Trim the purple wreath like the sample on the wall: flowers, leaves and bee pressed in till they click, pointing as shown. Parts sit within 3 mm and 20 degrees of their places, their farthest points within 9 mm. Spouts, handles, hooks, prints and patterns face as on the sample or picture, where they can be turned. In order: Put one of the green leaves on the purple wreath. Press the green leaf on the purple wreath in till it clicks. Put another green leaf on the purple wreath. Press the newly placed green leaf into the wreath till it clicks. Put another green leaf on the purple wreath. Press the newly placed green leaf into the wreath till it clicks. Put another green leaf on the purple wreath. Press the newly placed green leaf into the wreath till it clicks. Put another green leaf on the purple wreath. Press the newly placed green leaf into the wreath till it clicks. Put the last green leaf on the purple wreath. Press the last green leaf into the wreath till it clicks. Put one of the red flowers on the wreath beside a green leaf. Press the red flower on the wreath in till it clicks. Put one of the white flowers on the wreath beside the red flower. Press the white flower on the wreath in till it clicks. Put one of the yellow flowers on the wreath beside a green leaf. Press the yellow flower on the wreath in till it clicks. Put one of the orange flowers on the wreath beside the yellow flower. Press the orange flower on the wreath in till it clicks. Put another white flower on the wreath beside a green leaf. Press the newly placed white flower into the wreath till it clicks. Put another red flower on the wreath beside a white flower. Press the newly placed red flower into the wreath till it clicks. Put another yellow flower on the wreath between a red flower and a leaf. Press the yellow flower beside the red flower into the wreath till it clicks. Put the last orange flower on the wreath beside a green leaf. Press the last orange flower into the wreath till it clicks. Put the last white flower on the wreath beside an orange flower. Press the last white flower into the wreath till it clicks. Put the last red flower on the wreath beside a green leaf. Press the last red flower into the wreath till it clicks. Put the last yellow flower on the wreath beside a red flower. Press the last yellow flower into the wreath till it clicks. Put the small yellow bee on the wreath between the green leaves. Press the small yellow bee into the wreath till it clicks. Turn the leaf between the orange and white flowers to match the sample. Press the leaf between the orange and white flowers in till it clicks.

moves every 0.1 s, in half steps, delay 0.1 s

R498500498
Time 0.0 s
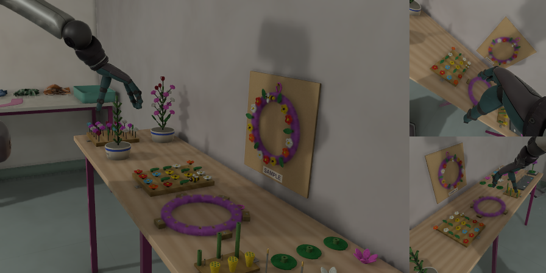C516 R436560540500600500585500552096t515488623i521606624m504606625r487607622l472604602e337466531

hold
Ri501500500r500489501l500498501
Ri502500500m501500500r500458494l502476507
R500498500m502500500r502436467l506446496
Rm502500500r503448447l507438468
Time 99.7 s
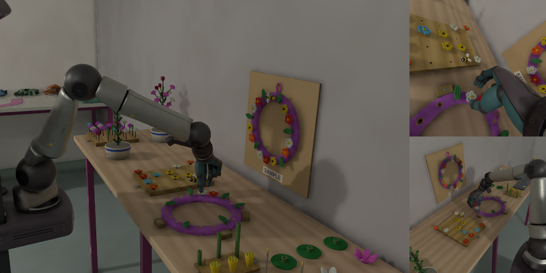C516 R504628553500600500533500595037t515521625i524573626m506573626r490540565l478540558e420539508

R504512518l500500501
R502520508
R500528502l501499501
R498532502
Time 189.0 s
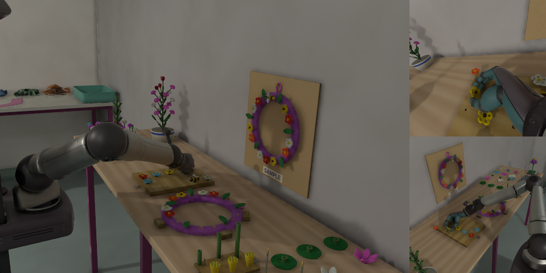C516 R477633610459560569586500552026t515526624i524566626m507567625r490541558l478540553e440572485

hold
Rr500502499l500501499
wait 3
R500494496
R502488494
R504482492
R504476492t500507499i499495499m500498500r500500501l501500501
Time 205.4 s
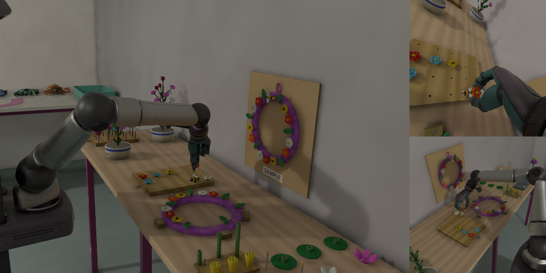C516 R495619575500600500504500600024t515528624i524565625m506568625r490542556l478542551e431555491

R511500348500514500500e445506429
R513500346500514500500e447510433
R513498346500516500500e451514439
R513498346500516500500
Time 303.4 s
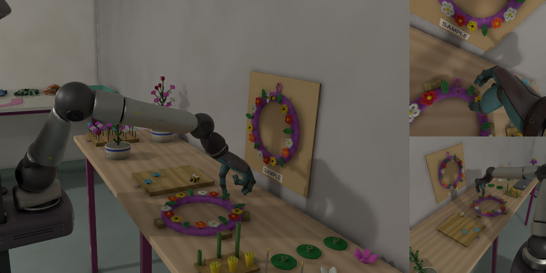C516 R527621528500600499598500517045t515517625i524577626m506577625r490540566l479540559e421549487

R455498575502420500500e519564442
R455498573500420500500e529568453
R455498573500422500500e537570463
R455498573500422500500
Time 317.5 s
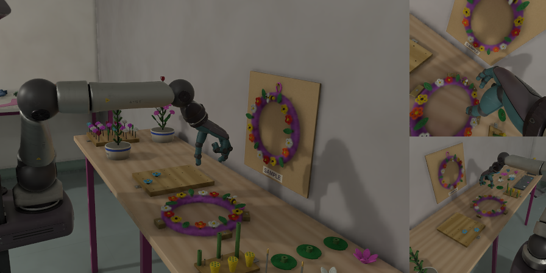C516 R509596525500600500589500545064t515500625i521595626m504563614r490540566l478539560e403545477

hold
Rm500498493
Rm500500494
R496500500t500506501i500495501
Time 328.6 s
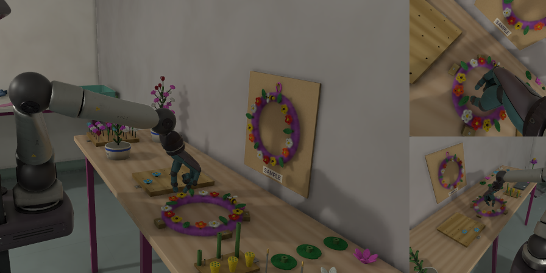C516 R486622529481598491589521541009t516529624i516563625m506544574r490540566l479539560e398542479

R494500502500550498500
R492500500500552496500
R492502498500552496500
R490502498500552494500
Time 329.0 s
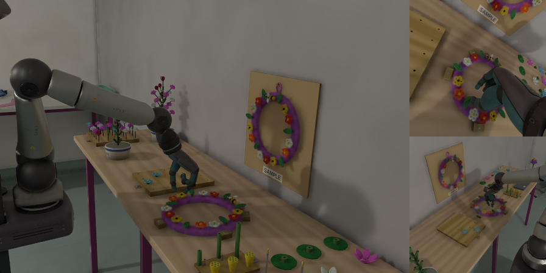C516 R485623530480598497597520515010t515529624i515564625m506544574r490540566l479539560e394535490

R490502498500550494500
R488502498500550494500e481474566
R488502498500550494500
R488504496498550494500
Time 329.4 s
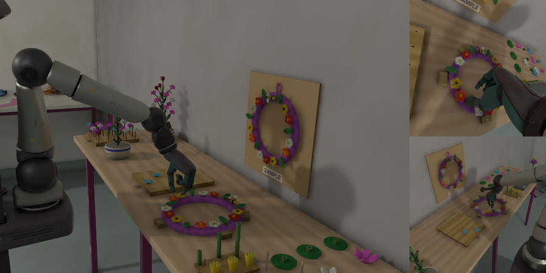C516 R484623530483599502598517488010t515529624i515564625m506544574r490540566l479539560e390529501

R488504496498550492500
R486504496496550492500
R486502496496552492500
R486502496496552492500
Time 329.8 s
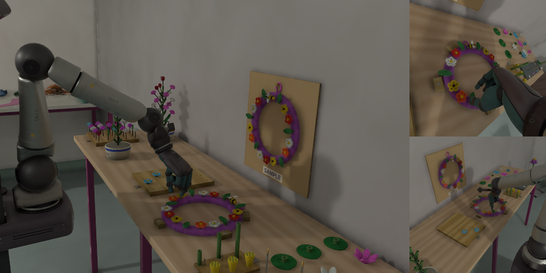C516 R482624529488599505592513462010t515529624i515564625m506544574r490540566l479539560e388526510

R484504496496552494500
R484504494496550492500
R484506494494550492500
R484506494494550494500
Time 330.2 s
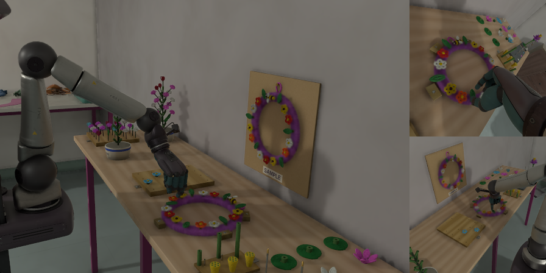C516 R480625529493600506578509438010t515529624i515564625m506544574r490540566l479539560e388526515

R484506496492550494500
R484506496492550494500e534506495
R484504496492548494500e536508493
R486504496492542496500
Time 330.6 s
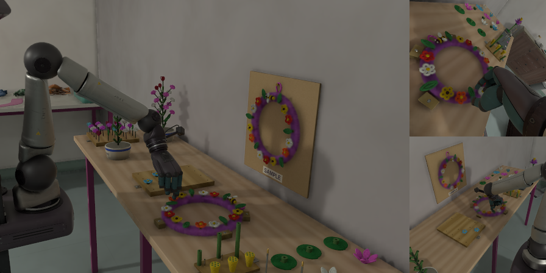C516 R478626528498600503559504419010t515529624i515564625m506544574r490540566l479539560e391526516

R490504496494534496500
R492502498496522498500
hold
hold
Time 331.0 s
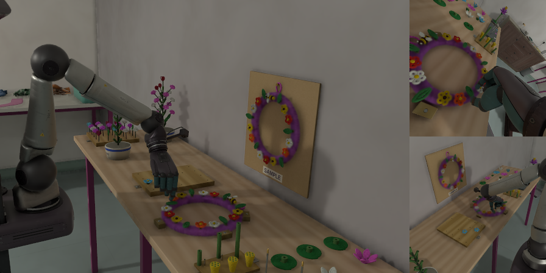C516 R476627527500600500543500410010t515529624i515564625m506544574r490540566l479539560e396527515

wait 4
R500500498
hold
hold
hold
R498510498
R498520496
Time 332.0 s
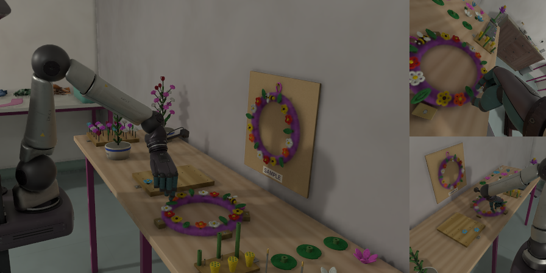C516 R476627527500600500542500409010t515529624i515564625m506544574r490540566l479539560e397527515

R498528496
R498528498
R498524500
R498518500
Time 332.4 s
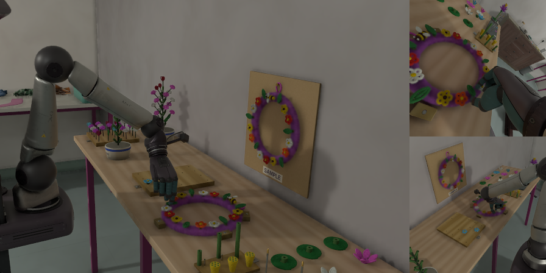C516 R476631527500600500542500409010t515529624i515564625m506544574r490540566l479539560e399528514

R498514498
hold
hold
R498504500
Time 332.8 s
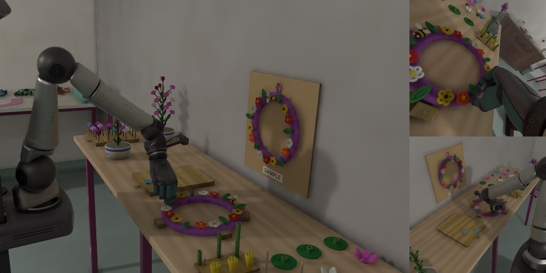C516 R476633527500600500542500409010t515529624i515564625m506544574r490540566l479539560e401529514

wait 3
Rt500505500i500495500
hold
Ri500497500
R498504498t500505500i500500499
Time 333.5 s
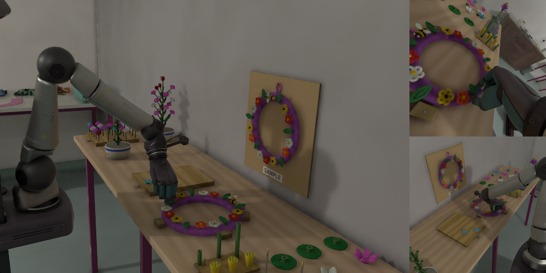C516 R476633527500600500542500409006t515532624i515562626m506544574r490540566l479539560e401529514

hold
Rt500505500
Rt501506498i501492498
Rt502519493i503480493m500500497r500500498l500500498
Rt504530486i506469486r500500497l501500497
Rt504533484i506467484m500500497
Rm500500497r500500497l501501497
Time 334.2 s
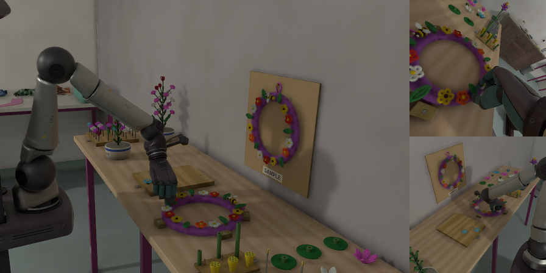C516 R476633527500600500542500409002t516535624i516561625m507544572r490540564l479539558e401529514

Ri506469484m500500497r500500497
Rm500500497l500500498
Rm500500497r500500497l500500498
hold
Rm500500497r500501497l500501498
hold
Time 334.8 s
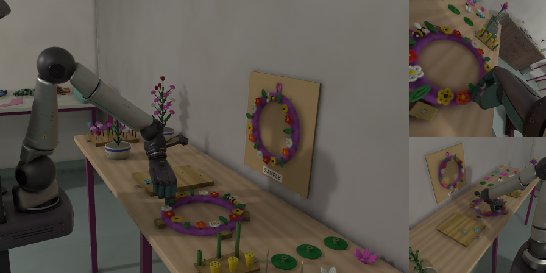C516 R476633527500600500542500409001t516536624i516560625m507544567r490540559l479540554e401529514

Rm500500497r500501498l500501498
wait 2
R502506498504500502500m500501499r499501499l500501499
R502508498508500504500
R502512496512500506500
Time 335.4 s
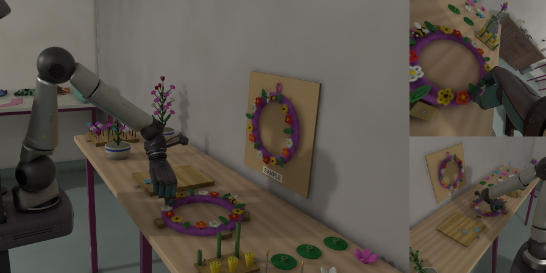C516 R476633527500600501542500409002t516536624i516560625m507545563r490542557l478541551e401529514

R502514496516498508500r500502499
R502514496518498508500
R502514496518498508500
R502514498514500506500i506472486
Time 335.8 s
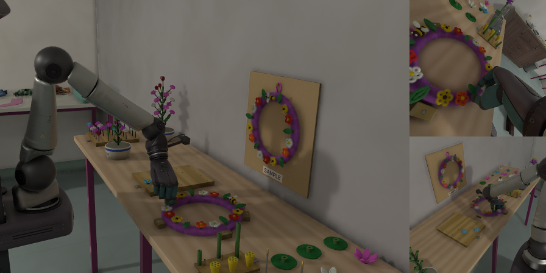C516 R476633526497600508542508410003t516533624i516558624m507545563r490543556l478542551e400528513

hold
hold
hold
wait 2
R500514500508498506500
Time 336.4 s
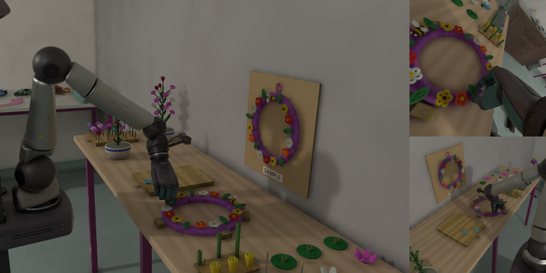C516 R476633526496599511542512410004t516533624i516558623m507545563r490543556l478542551e399528512

R502512498514498508500
R502512496520500510500
R502512496520500510500e505508472
R502512498516500508500
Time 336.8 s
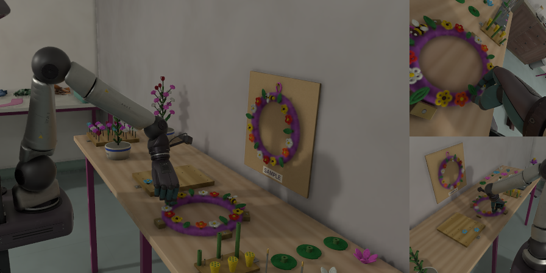C516 R476633526493598516542518411004t516532625i516557623m507545563r490543556l478542551e399529511

hold
hold
hold
hold
R500512500512500504500
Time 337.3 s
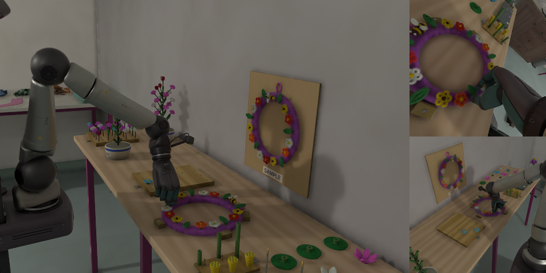C516 R476633526491598519542521412004t515531625i516556623m507545563r490543556l478542551e399529509

R500512498518500508500
R502512496522500510500
R502510494524500510500t506537482
Rt511536483i504478489
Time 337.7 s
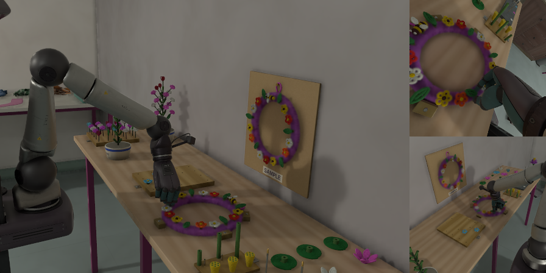C516 R477633526488596525541528413001t509533624i517553622m507545563r490543556l478542551e399530508

hold
Rt514535483
Rt514536482
hold
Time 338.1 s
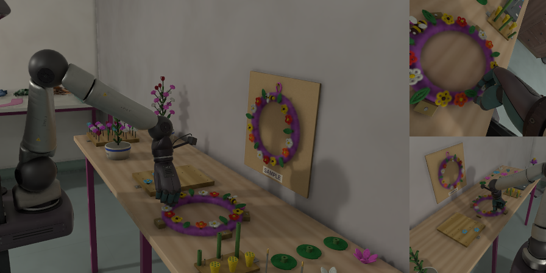C516 R477633525486594530541533415001t509533624i518553623m507545563r490543556l478542551e399530506

Rt514535483
Rt511527490i502484492
R500504500t504510498i500494498
R500502500t500499500i500501500
R500500500i500502500
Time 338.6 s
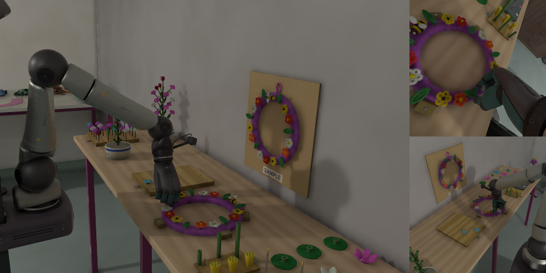C516 R477633525486594530541533415002t509532624i518553623m507545563r490543556l478542551e399530505

R498498500i500501500
R498496504494494496500t501500499i500503500
R498496506488486492500t502493500i499510502m500499502r500499502l500499501
R498496510482480488500t505493500i498516503m500499506r500498504l500498504
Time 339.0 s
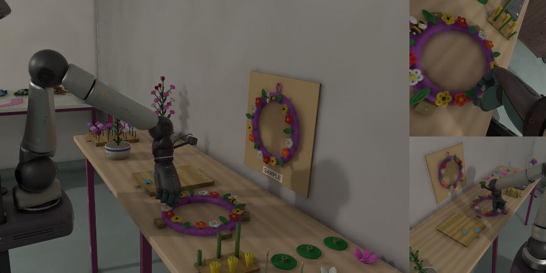C516 R477633525486594530541533415005t508529624i518554622m507545563r490543556l478542551e399530506

R498496510480478486500t506495500i497516502m500498507r500496505l501497504
R498498510478478486500t505500500i497516502m500499507r500498506l501499505
R498498510478478486500i498509501m499500505r500500504
R498496510478478486500t501502500i500498500m499501504r500501503l500500503
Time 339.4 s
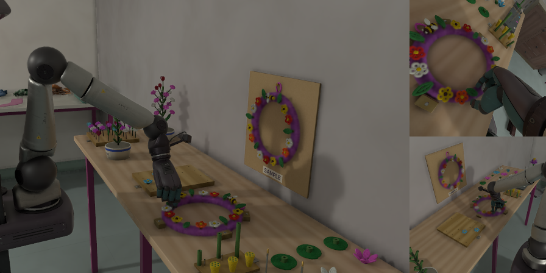C516 R477632527490598519552522417019t514523624i515572625m507543570r490540561l479539555e396528510

R498496510480476486500i500494500r500500502l500499502
R498496510480476486500r500500502l500500502
R498496508480478486500i500497500m500500501r500500502
R498498506484484490500
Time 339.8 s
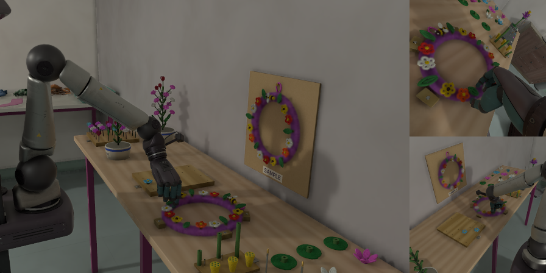C516 R477632528496600507563508423017t515525624i515570625m506544574r490540565l478539558e394527514

hold
hold
hold
R500498500
